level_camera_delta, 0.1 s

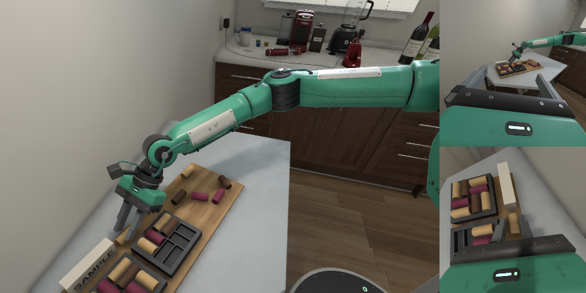R -205 513 303, -37 74 -56, -84 0 55, 29. L 113 260 -137, -55 13 82, 83 12 54, 110. Base. Camera 554, 3 63 78, 100 -4 0

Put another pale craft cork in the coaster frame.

R499511500500500500500 L501499501500500500500 B500500500
